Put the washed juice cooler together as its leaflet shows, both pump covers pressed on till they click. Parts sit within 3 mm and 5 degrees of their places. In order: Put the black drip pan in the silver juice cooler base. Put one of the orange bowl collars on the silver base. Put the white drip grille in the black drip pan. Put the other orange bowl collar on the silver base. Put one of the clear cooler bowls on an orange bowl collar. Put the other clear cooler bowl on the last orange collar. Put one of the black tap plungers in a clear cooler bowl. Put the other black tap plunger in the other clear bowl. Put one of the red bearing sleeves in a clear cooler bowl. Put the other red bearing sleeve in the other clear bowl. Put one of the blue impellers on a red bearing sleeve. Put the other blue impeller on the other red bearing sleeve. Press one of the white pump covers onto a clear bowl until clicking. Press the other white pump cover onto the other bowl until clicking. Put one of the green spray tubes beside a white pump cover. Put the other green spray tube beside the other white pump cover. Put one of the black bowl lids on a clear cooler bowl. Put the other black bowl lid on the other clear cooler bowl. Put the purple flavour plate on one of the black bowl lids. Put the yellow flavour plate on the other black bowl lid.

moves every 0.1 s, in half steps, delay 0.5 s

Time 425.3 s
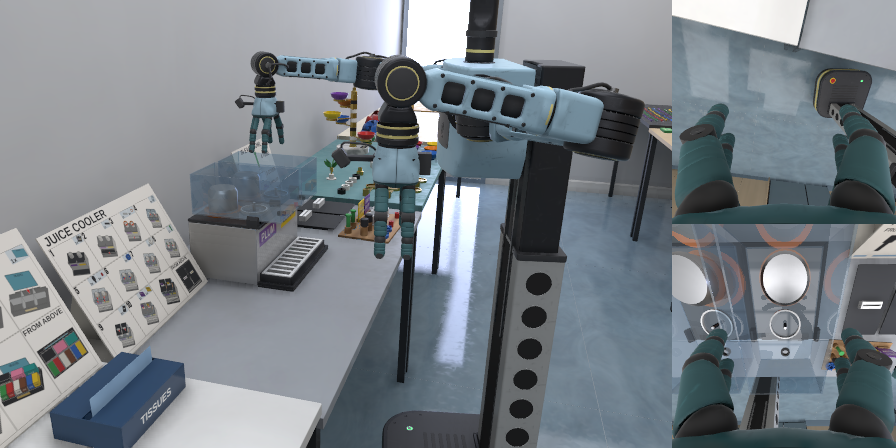C519 R455585666501600500528500596112t519433631i519567630m481567631r481433630e528536685 L523574454500600500509500600112t519566631i519434631m481434631r481566631e598534460

R627502555500554500500t500511500i500489500m500489500r500511500
R641504561500560500500t500511500i500489500m500489500r500512500
R648506562498562499500t500511500i500489500m500489500r500511500
R648506562499564497500t500511500i500489500m500489500r500511500
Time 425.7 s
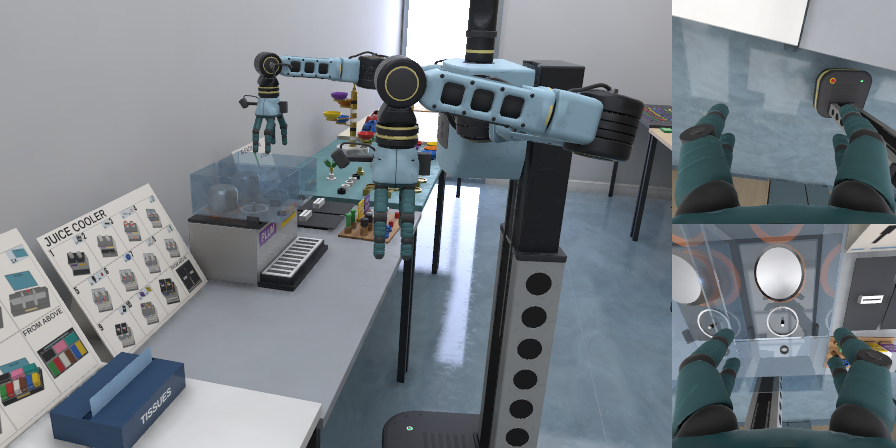C519 R458585667501600500533500594100t519442631i519558631m481558631r481442631e531536687 L523574454500600500509500600112t519566631i519434631m481434631r481566631e598534460

R644516560499564497500t500511500i500489500m500489500r500512500
R637532557499560497500t500512500i500489500m500488500r500512500
R617570548499550497500t500505500i500489500m500489500r500511500
R594604539499540497500t500505500i500495500m500495500r500505500
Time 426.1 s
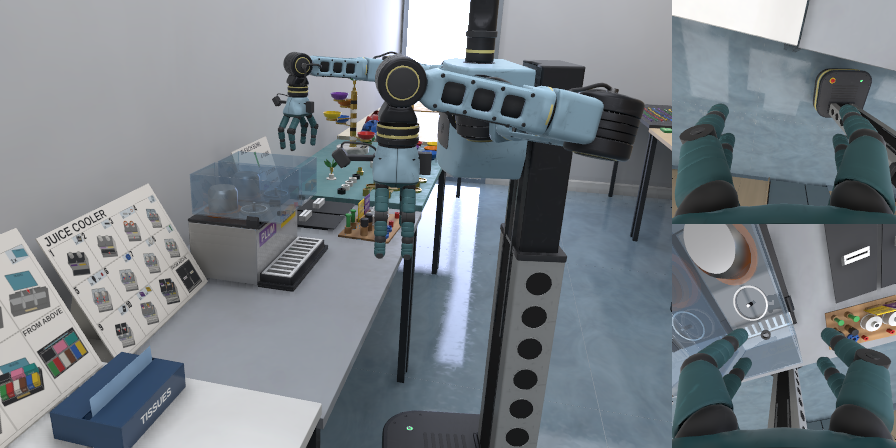C519 R476585675500600500557500582076t519455631i519547631m481547631r481454631e549536701 L523574454500600500509500600112t519566631i519434631m481434631r481566631e598534460

R575628533501532498500t500501500r500501500
R566638529501528498500t500507498i500492498m500492498r500508498
R563640527500528500500t500501499i500498499m500498499r500502499
R563640525500526500500t500505499i500492498m500492498r500508498
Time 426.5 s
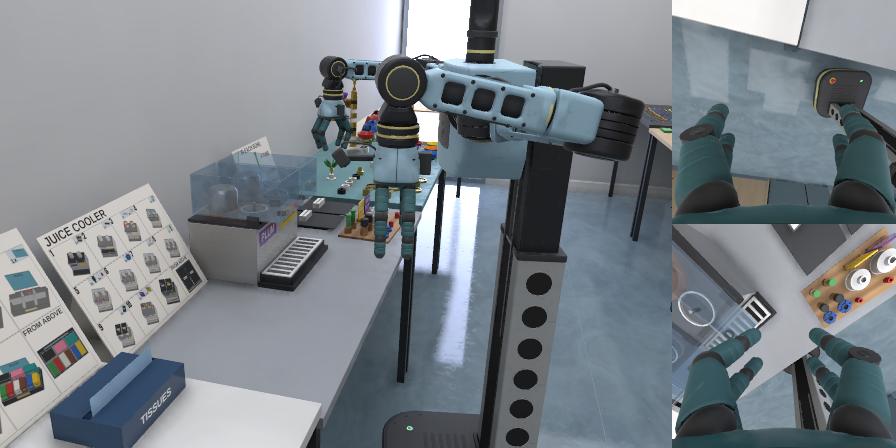C519 R504590687499600500586501551046t519470631i519533631m481532631r481469631e574538709 L523574454500600500509500600112t519566631i519434631m481434631r481566631e598534460

R562632524500526500500t500499501i500501501m500501501r500498501
R556622522502522501500
R544596518502518501500i500503501m500503501
R532568513502512501500t500499500
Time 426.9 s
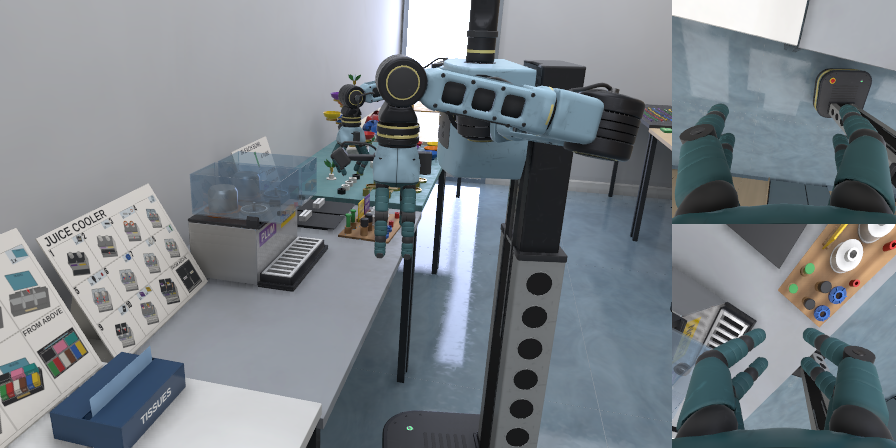C519 R517612692500600500594500533035t519475630i519526631m481526631r481475631e589539709 L523574454500600500509500600112t519566631i519434631m481434631r481566631e598534460

R518536508499508502500
hold
hold
hold
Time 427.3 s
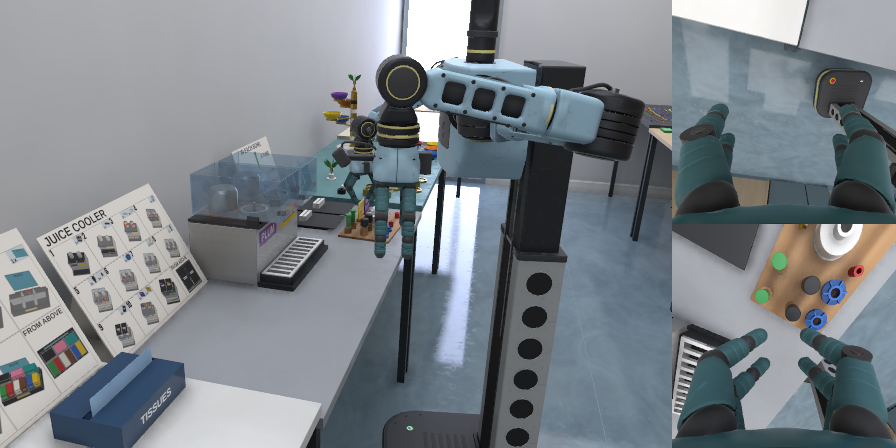C519 R526632696501600500598499520034t519475631i519525631m481524631r481476631e591539708 L523574454500600500509500600112t519566631i519434631m481434631r481566631e598534460

hold
hold
R500500500
R498500499
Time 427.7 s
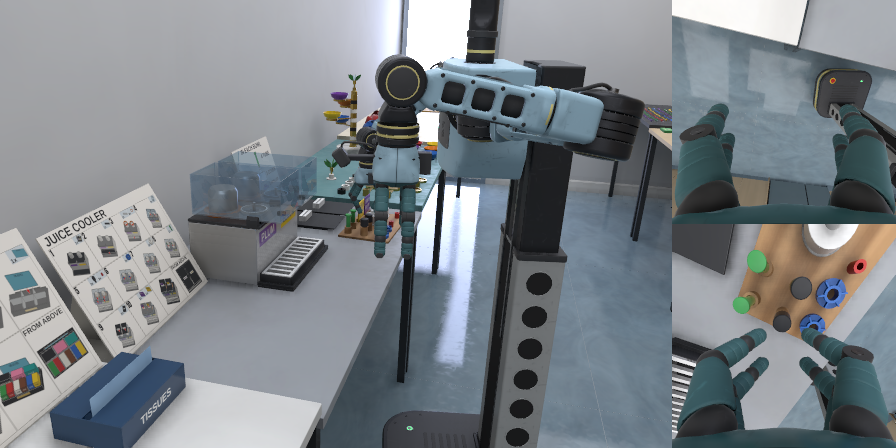C519 R530641698500600500599500514036t519474631i519526631m481526631r481474631e590540709 L523574454500600500509500600112t519566631i519434631m481434631r481566631e598534460

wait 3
R500512500
R498526499
R499542497503500499500
R499550497
R501548498
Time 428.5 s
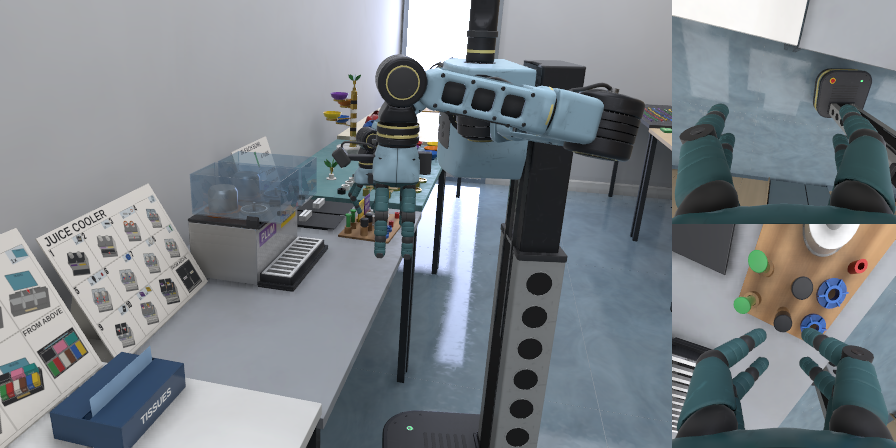C519 R529641698500600500599500514036t519474631i519526631m481526631r481474631e589540709 L523574454500600500509500600112t519566631i519434631m481434631r481566631e598534460

R502540501
R502524501
hold
hold
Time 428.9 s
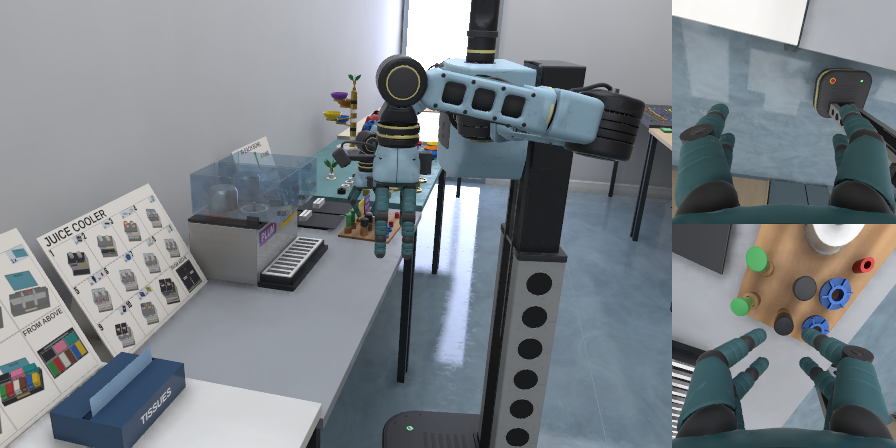C519 R529644698500600500599500514036t519474631i519526631m481526631r481474631e587541709 L523574454500600500509500600112t519566631i519434631m481434631r481566631e598534460

Rt500505500i500495500m500495500r500506500
hold
Rt500505500i500495500m500495500r500506500
Rt500505500i500495500m500495500r500506500
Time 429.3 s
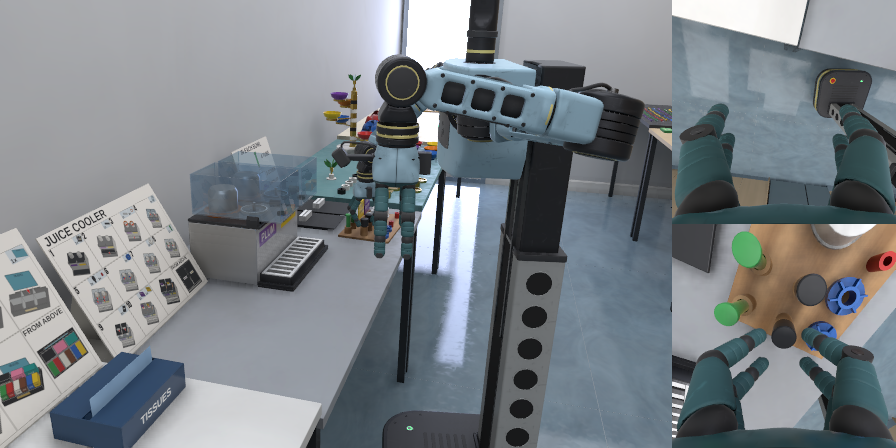C519 R529653698501600501599499514036t519474631i519526631m481526631r481474631e582544709 L523574454500600500509500600112t519566631i519434631m481434631r481566631e598534460

Rt500505500i500495500m500495500
Rt500503499i500494498m500495498r500506498
Rt500508497i500486495m500488495r500513495
Rt500513495i500478491m500481492r500519491
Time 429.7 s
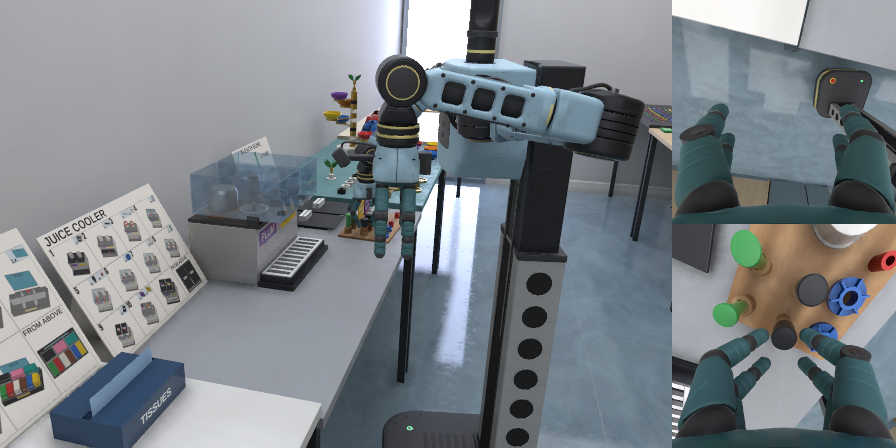C519 R529653698500600501599499514029t519478631i519523631m481523631r481478631e582544709 L523574454500600500509500600112t519566631i519434631m481434631r481566631e598534460

Rt500514495i500478491m500483493r500517492
Rt500515494i500477490m500488495r500512494
Ri500479491m500491496r500509496
Rt500513495i500480492m500493497r500507497
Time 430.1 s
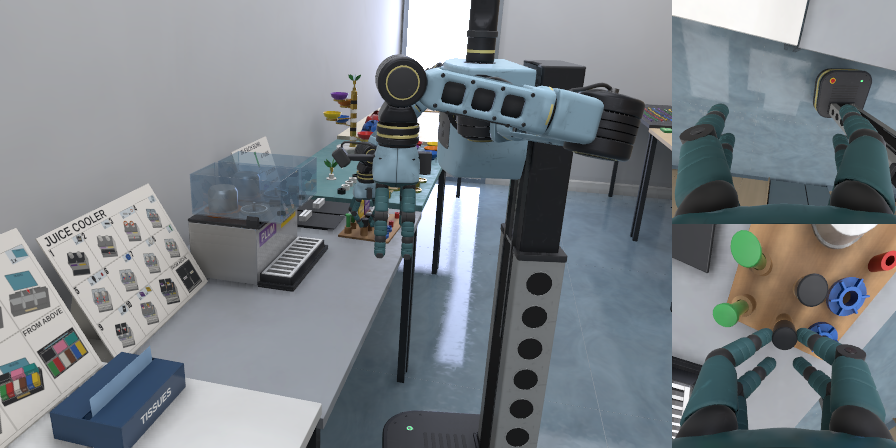C519 R529653698500600501599499514022t519482631i519520631m481517631r481484631e582544709 L523574454500600500509500600112t519566631i519434631m481434631r481566631e598534460

Rt500512496i500481492m500494497
Ri500481493m500494498r500506498
R500496500t500511496i500482493m500495498r500505498
R501480498
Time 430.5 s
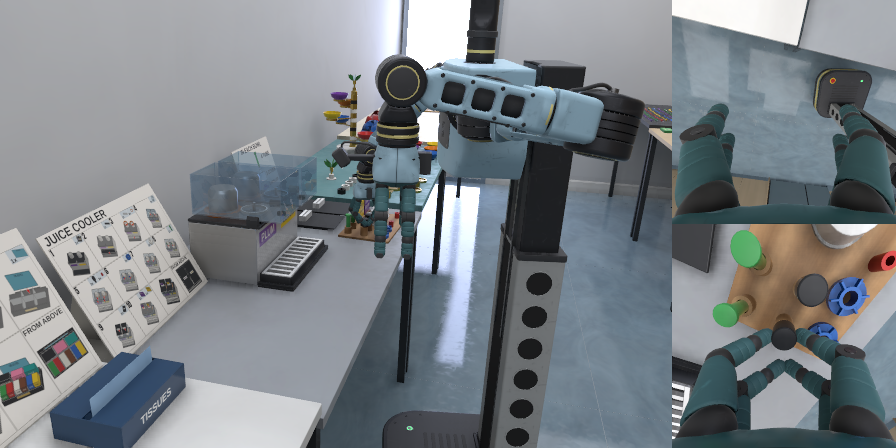C519 R529653698500600501599499514020t519482631i519518631m481506627r481495626e582544709 L523574454500600500509500600112t519566631i519434631m481434631r481566631e598534460

R501458498t500510497i500483494m500496498r500504498
R496422494500504500500i500484494
R489390486500510500500m500497499
R470370464498526499500t500509497i500485495r500503499
R453366445498542499500m500498499
R440368430498554499500i500486495r500502499
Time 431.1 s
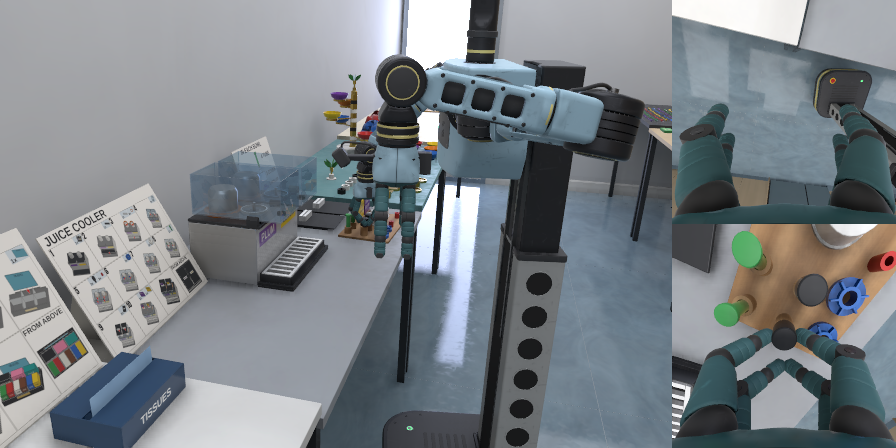C519 R529652698500600501599499514020t519483630i519518631m481507627r481494627e582544709 L523574454500600500509500600112t519566631i519434631m481434631r481566631e598534460

R435370426500558500500m500498499
R434368423500558500500t500508497r500501499
R432368422500560500500i500487495m500499499
R431372420498562499500
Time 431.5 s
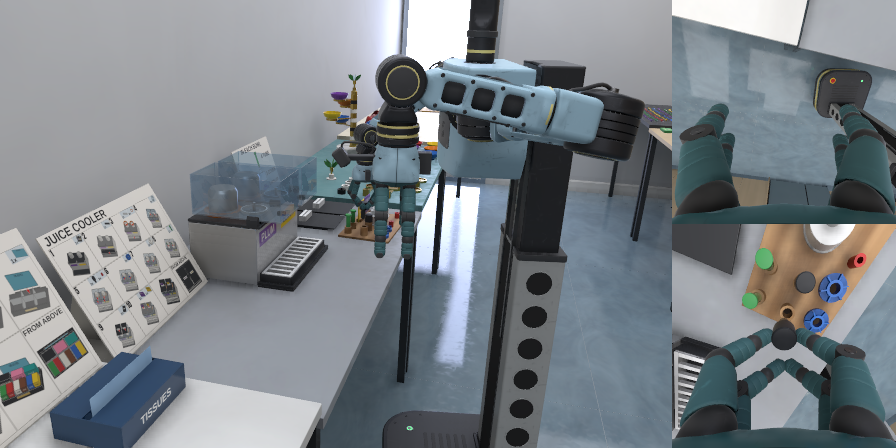C519 R527635695500600501600500508020t519482631i519518631m481507628r481494627e590539709 L523574454500600500509500600112t519566631i519434631m481434631r481566631e598534460

R427378415498566499500t500509497i500485495m500497499r500503499
R419392405498572499500t500510497i500483494m500495498r500505498e372492480 Le502500501
R411406397498578499500t500511496i500482493m500494497r500506497e359488467
R404420389500584500500m500495498e352480449 Le500502500
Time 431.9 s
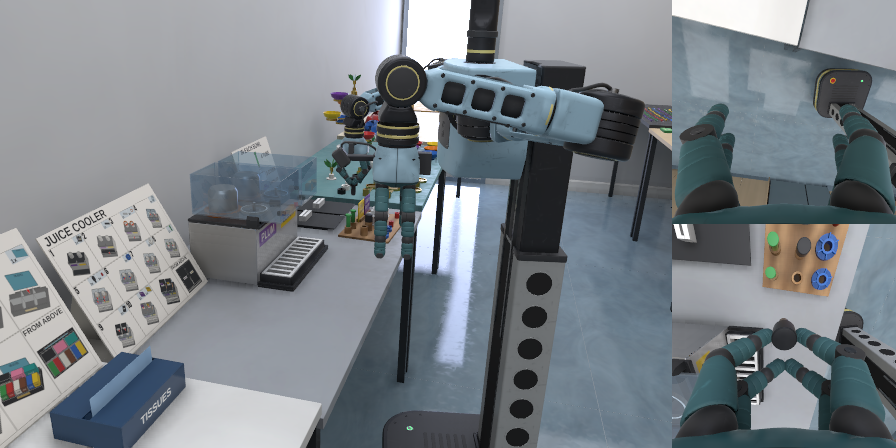C519 R516612683500600501597501475020t519482631i519519631m481507628r481494627e585539709 L523574454500600500509500600112t519566631i519434631m481434631r481566631e598534460

R402432384500588500500r500505498e353480432
R399444380501592503500e363474419
R400454378499592502500e374478406
R396470377501594503500e381480390
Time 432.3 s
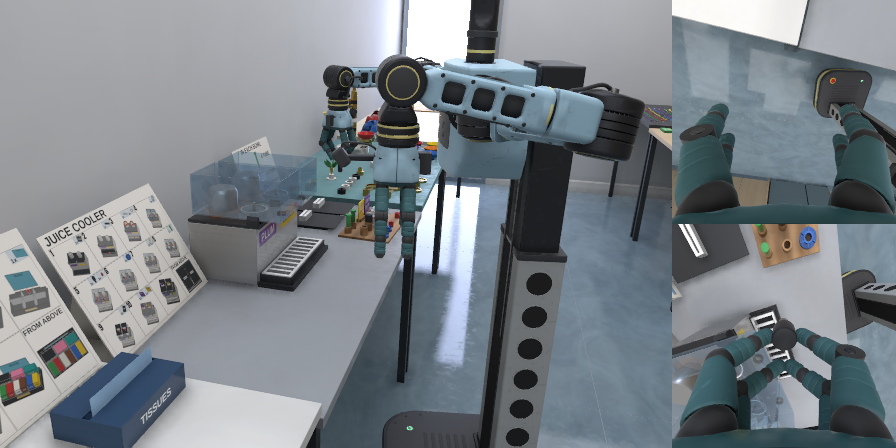C519 R503591668500600501580500440020t519482630i519519631m481507627r481494627e568540708 L523574454500600500509500600112t519566631i519434631m481434631r481566631e598534460

R399490380498592504500e396484383
R414536400500578504500t500510497i500483494m500496498r500504498e423508400
R437582427500558504500e449528425
R466620460498534504500
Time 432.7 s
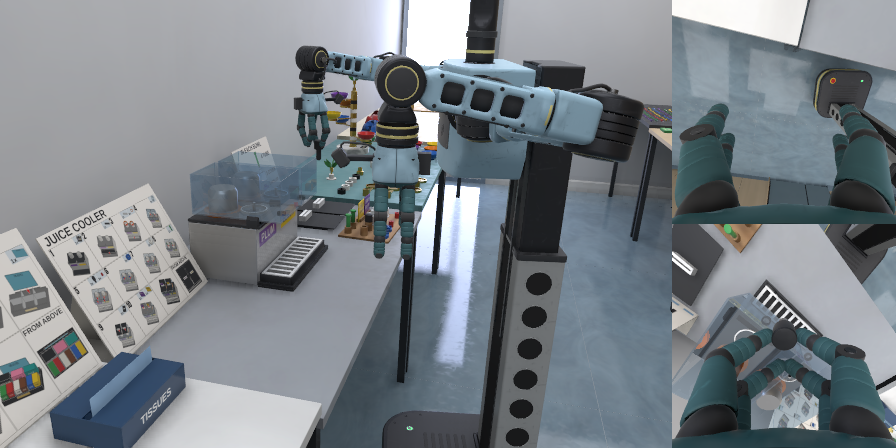C519 R486579649501600501539500408020t519483630i519518631m481507627r481494627e542536697 L523574454500600500509500600112t519566631i519434631m481434631r481566631e598535460

R487634485498516504500i500484494
R500618500t500509497m500497499r500503499
R505590504i500485494
R503560503i500485495m500498499r500502499
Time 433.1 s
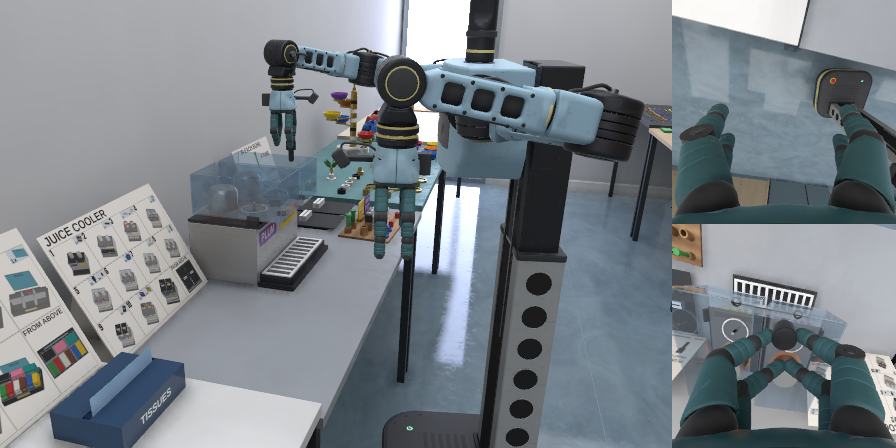C519 R468577628502600501486501401020t519483630i519518631m481507627r481494627e524534678 L523574454500600500509500600112t519566631i519434631m481434631r481566631e598534460

R504538502
R504520502t500508498i500486495
R503508503
hold
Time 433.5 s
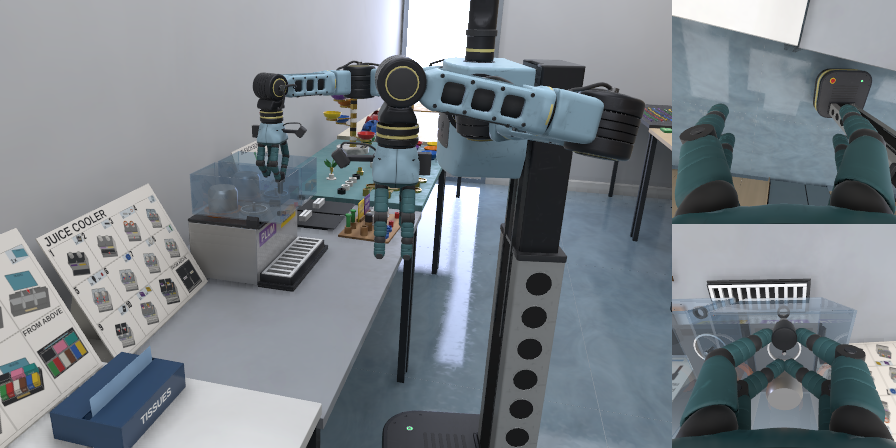C519 R463597623501600501471501404020t519482631i519518631m481507627r481494627e520542673 L523574454500600500509500600112t519566631i519434631m481434631r481566631e598534460

hold
Ri500487496m500499500r500501500
Rt500507498i500488496r500501500
Rm500501500r500499500
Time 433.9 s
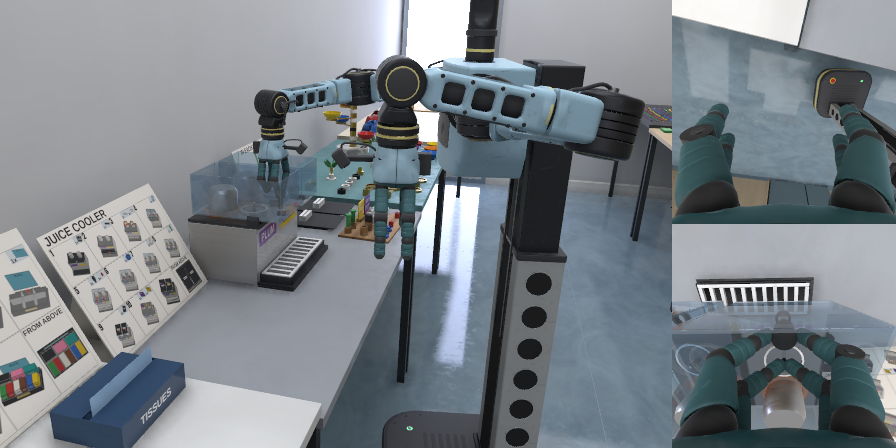C519 R463606623501600501471501404020t519482631i519519631m481507627r481494627e521546673 L523574454500600500509500600112t519566631i519434631m481434631r481566631e598534460

Rt500506498i500489496
R505500503m500501500r500499500
hold
Rt500507498i500488496m500499500r500501500
R501498503t500508497i500487495m500498499r500502499
R501498503m500497499
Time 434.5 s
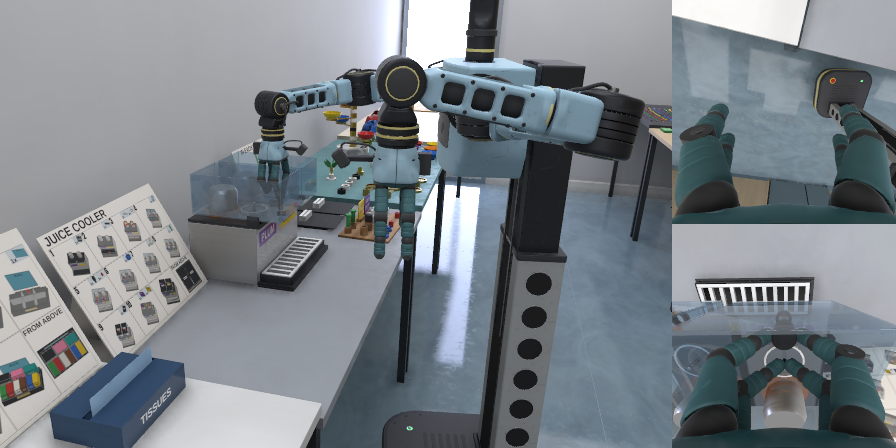C519 R463606623500600501471501404021t519482631i519519631m481508628r481493628e521546673 L523574454500600500509500600112t519566631i519434631m481434631r481566631e598534460

Rr500502499
R504502502i500486495r500502499
R504506502497500501500t500509497i500485495m500497499r500503499
R504510502r500504499
R503512503m500497499
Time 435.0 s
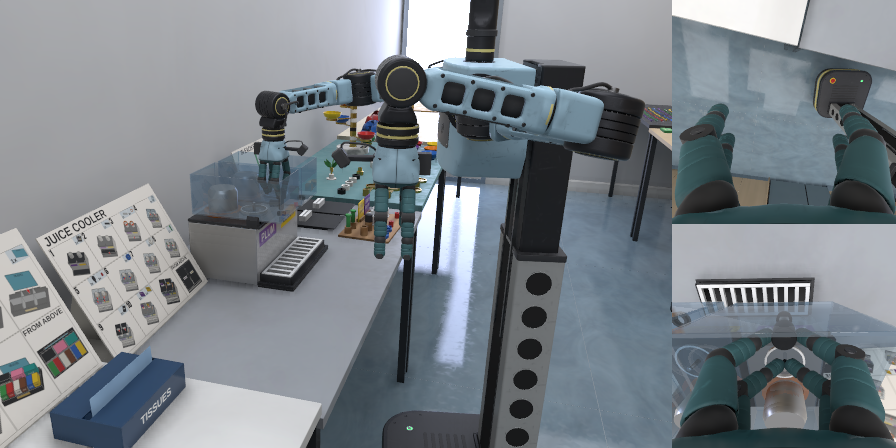C519 R464606623500600501471501404021t519482631i519519631m481508628r481493628e521546673 L523574454500600500509500600112t519566631i519434631m481434631r481566631e598534460

R503512503
R502512501r500502499
R502512501t500508498i500486495m500498499
R502514501i500487495m500499499r500501499
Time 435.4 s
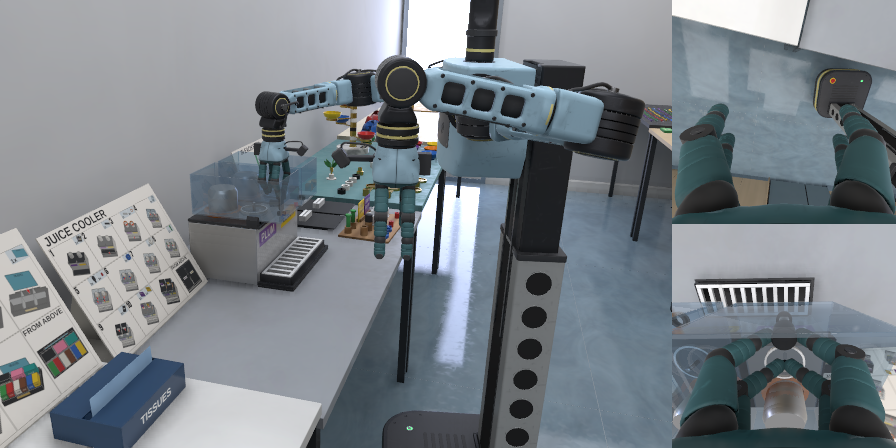C519 R464607623500600500471500404020t519482631i519518631m481507627r481494627e521546674 L523574454500600500509500600112t519566631i519434631m481434631r481566631e598534460

R502514501i500487496m500499500
R504514502t500507498i500488496r500500499
R504512502m500499500
R503512503i500489496m500501500r500499500
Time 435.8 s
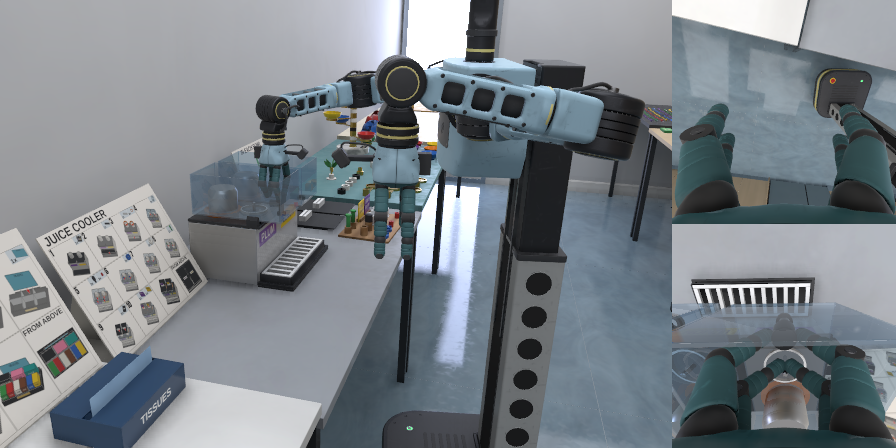C519 R464609623500600500471500404020t519482631i519518631m481508628r481494628e521547674 L523574454500600500509500600112t519566631i519434631m481434631r481566631e598534460

R501512503
R502512501
R502512501i500488496m500499500r500501500
R502512501t500508497i500487495m500498499r500502499
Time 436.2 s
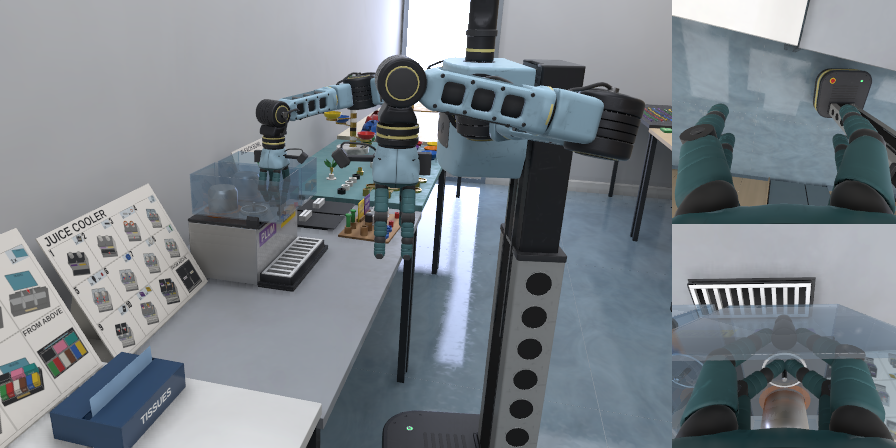C519 R464612623500600500472500404021t519482631i519519631m481508628r481493627e521548673 L523574454500600500509500600112t519566631i519434631m481434631r481566631e598534460

R501512503m500497499
Rr500502500
R504502502i500486495
Rt500509497i500485495m500497499r500503499
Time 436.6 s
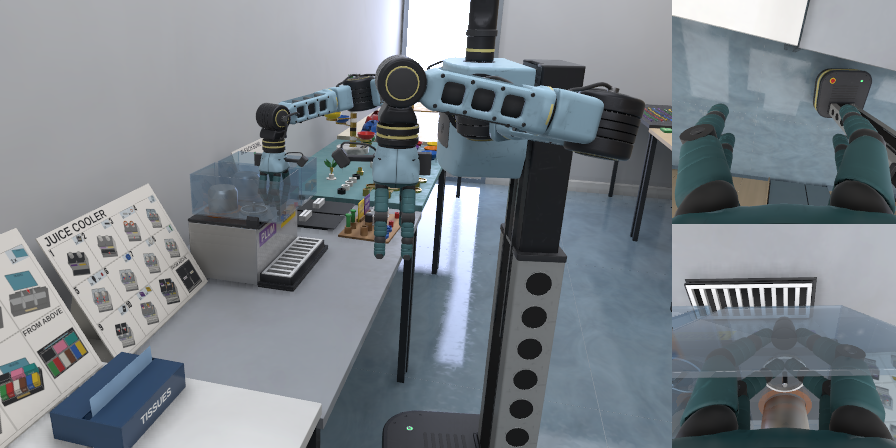C519 R464614623500600500472500404021t519482631i519519631m481509628r481493627e521549673 L523574454500600500509500600112t519566631i519434631m481434631r481566631e598534460

hold
Rt500508497i500486495m500498499r500502499
Rt500505499i500492498m500499500r500501500
Rt500501500i500499500m500500499r500500501
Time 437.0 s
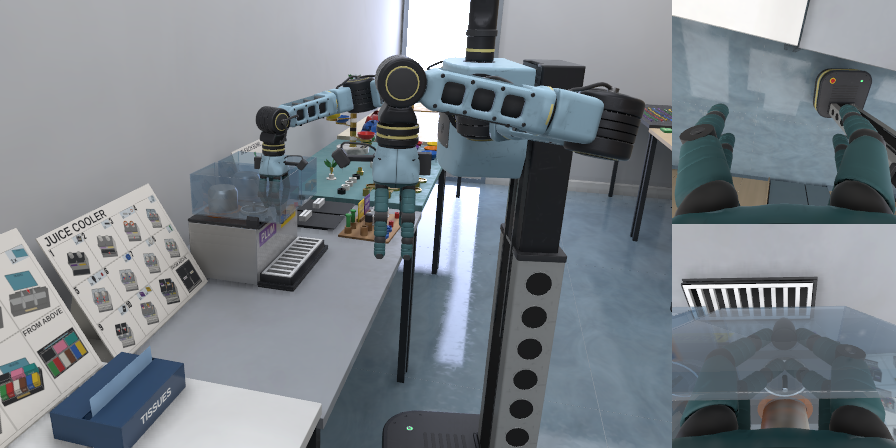C519 R464616623500600500471500404020t519482631i519519631m481508628r481494627e521550673 L523574454500600500509500600112t519566631i519434631m481434631r481566631e598534460

Rt500498500i500502500m500502500r500498500
Rt500496500i500504500m500504500r500496500
Rt500494500i500506500m500510502r500489501
Rm500511502r500487502
Rt500498500i500501500m500510503r500488503
Rm500507502r500492502
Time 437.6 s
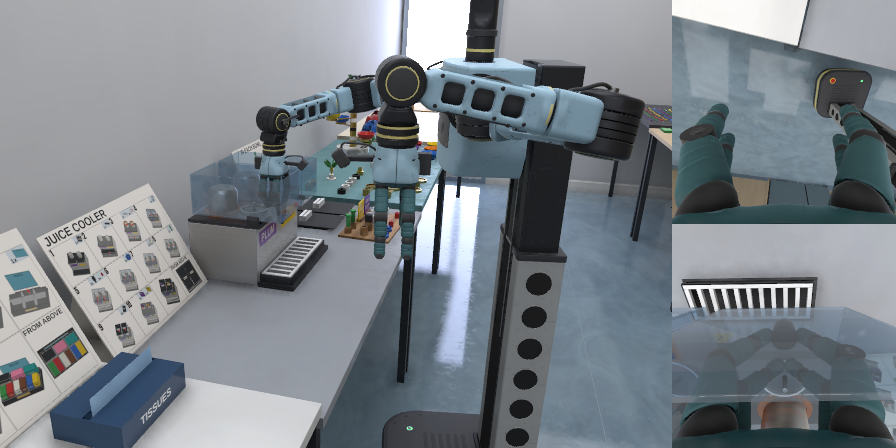C519 R464616623500600500471500404022t519482631i519519631m481508628r481493628e522550673 L523574454500600500509500600112t519566631i519434631m481434631r481566631e598534460

Rm500505501
hold
Rr500498500
hold
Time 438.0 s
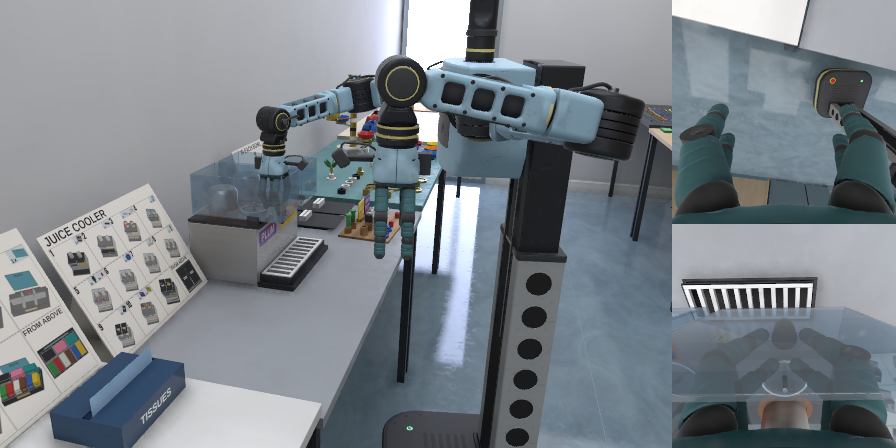C519 R464616623500600500471500404033t519476631i519525631m481516629r481485629e522550673 L523574454500600500509500600112t519566631i519434631m481434631r481566631e598534460

hold
R501482503
R501458503
R502422501
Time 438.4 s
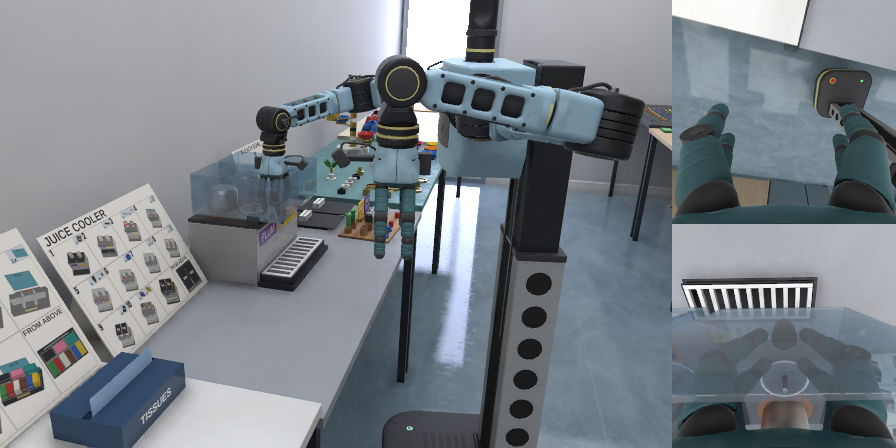C519 R464616623500600500471500404033t519476631i519524631m481523631r481477631e522550673 L523574454500600500509500600112t519566631i519434631m481434631r481566631e598534460

R505392504t500498500i500502500m500502500r500498500
R512372512500494500500
R523370531500488500500m500502500
R549404565500476500500
R575444599501464498500
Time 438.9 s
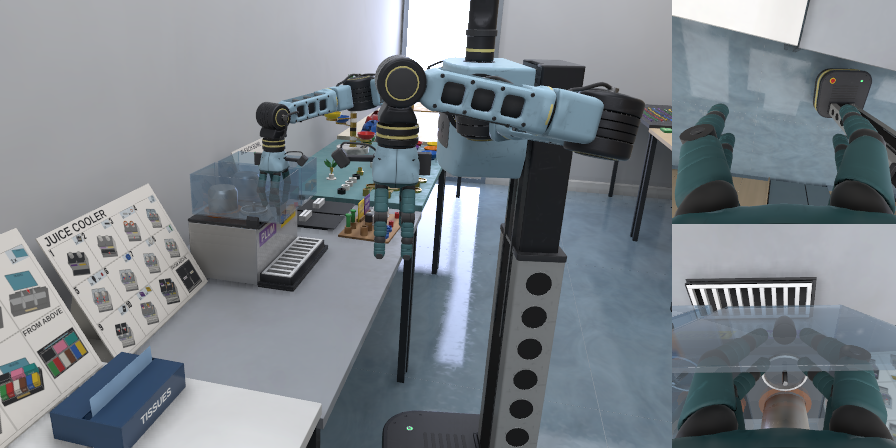C519 R464612623500600500471500404033t519476631i519524631m481524631r481476631e521549673 L523574454500600500509500600112t519566631i519434631m481434631r481566631e598534460

R593478623501456498500
R599494630501452498500
R600502630501452498500
R599504628502452496500
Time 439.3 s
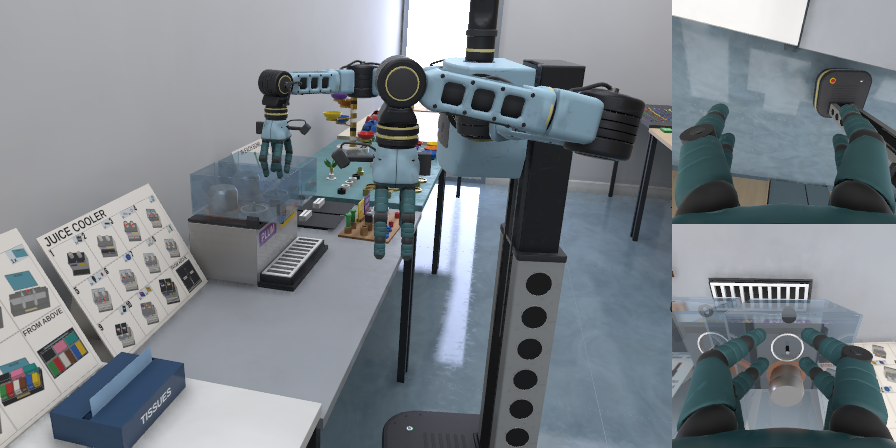C519 R465593625499600500474499403036t519474631i519526631m481525631r481474631e523541677 L523574453500600500509500600112t519566631i519434631m481434631r481566631e598534460

R599512628502452496500
R597526624502454496500
R591552617502456496500
R584576609501460498500
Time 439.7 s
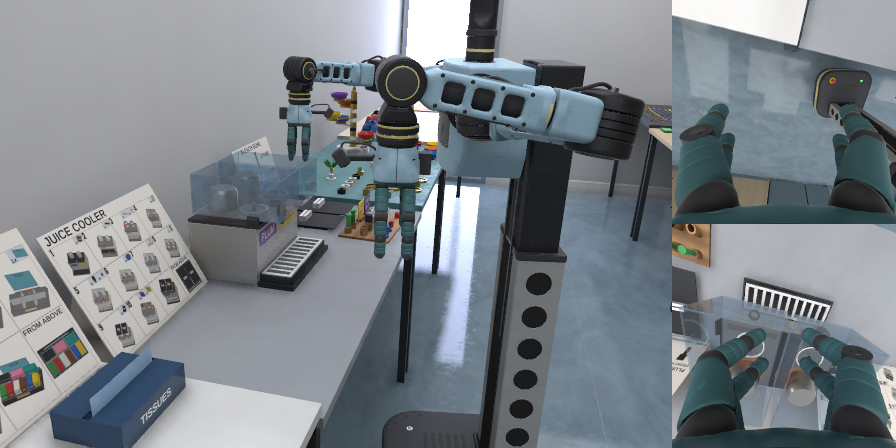C519 R481586646498600499501499400036t519474631i519526631m481526631r481474631e537539694 L523574454500600500509500600112t519566631i519434631m481434631r481566631e598534460

R575598599501464498500
R570610592501466498500
R568616587501468498500e573500499
R568616587502468501500e563498498
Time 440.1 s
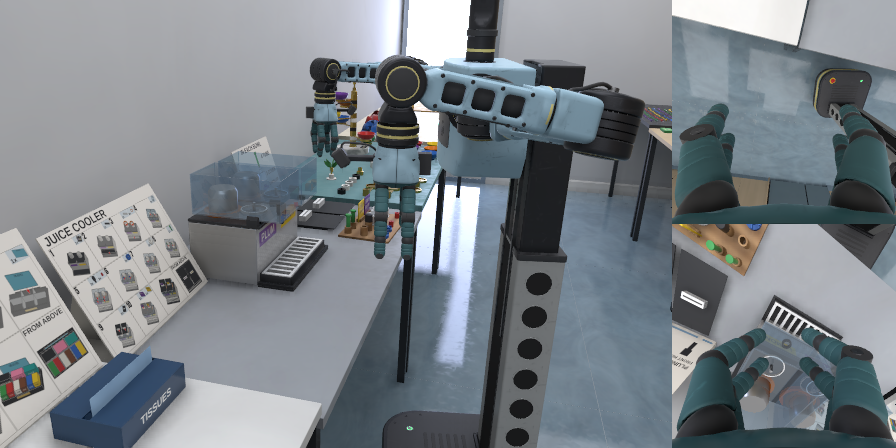C519 R497589668499600500529500404036t519474631i519526631m481526631r481474631e561539706 L523574454500600500509500600112t519566631i519434631m481434631r481566631e598534460

R568616587502468501500e552498498
R567614584502468501500e537498495 Le501502498
R564610580502470501500
R558602573502472501500
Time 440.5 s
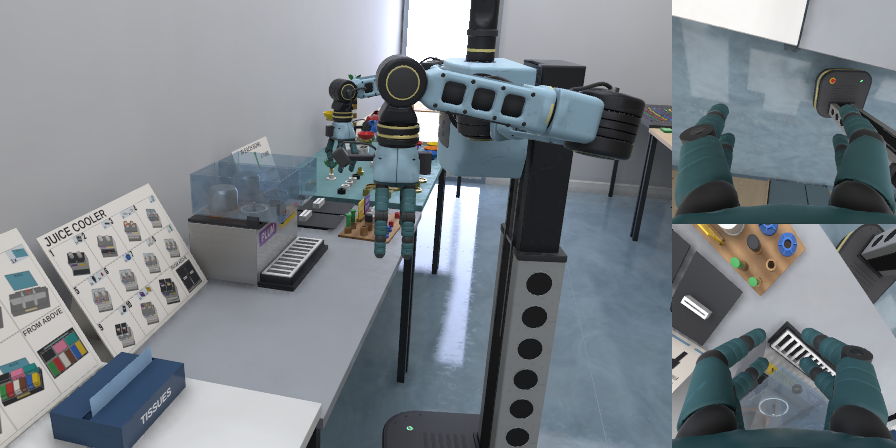C519 R510607685500600499549499413037t519474631i519526631m481526631r481474631e580539709 L523574454500600500509500600112t519566631i519434631m481434631r481566631e598534460

R547580559502478501500
R533556542502484501500
R519530524
hold
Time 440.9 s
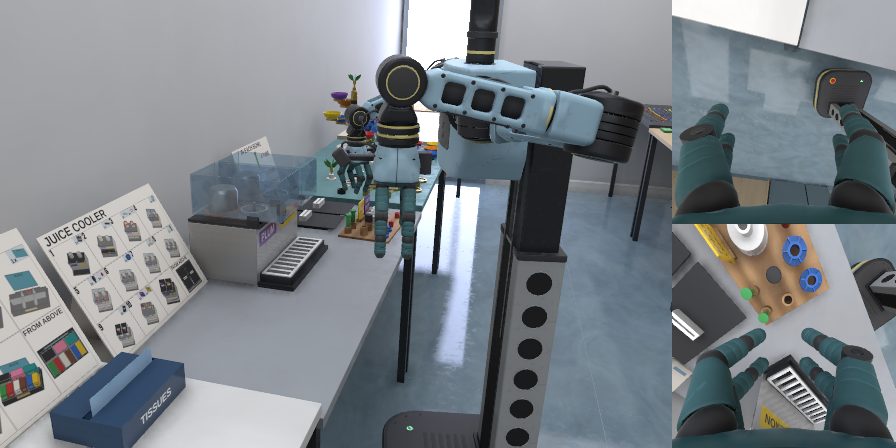C519 R521627700500600499565499424037t519474631i519526631m481526631r481474631e589539709 L523574454500600500509500600112t519566631i519434631m481434631r481566631e597535460

hold
R500500500
hold
R500502500
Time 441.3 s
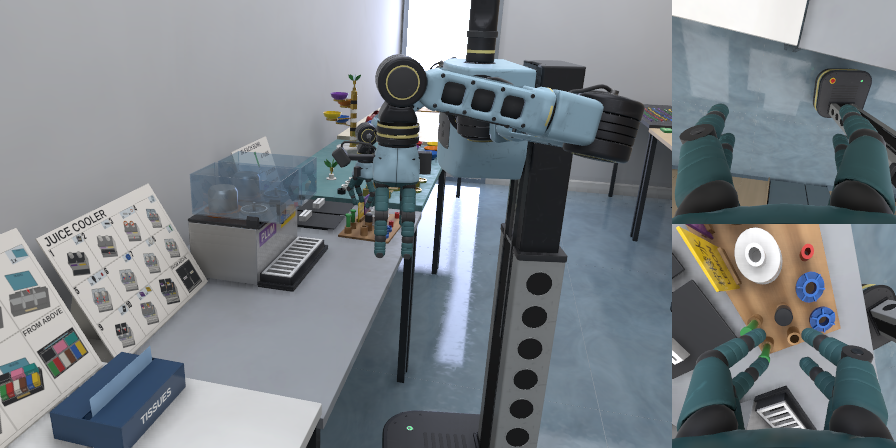C519 R529641710500600500575500433037t519474631i519526631m481526631r481474631e590540708 L523574454500600500509500600112t519566631i519434631m481434631r481566631e597535460

R501512498
R502524496
R502540496
R501548498
R500548500
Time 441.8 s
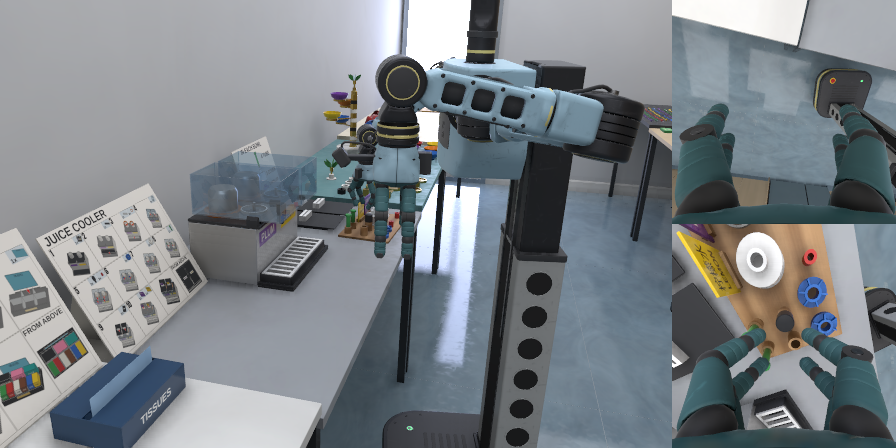C519 R530642711500600500575500434037t519474631i519526631m481526631r481474631e590540709 L523574454500600500509500600112t519566631i519434631m481434631r481566631e597535460

R501540498
R501524498
hold
hold
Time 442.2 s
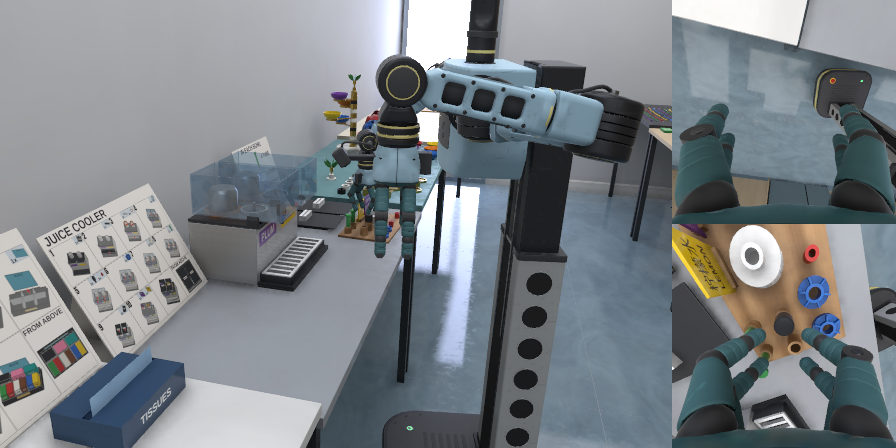C519 R530646710500600500575500434037t519474631i519526631m481526631r481474631e588541709 L523574454500600500509500600112t519566631i519434631m481434631r481566631e597535460

Rt500506500i500494500m500494500r500506500
R502500501t500510500m500490500r500510500
Rt500505500i500494500m500495500r500505500
Rt500505500i500494500m500495500r500505500
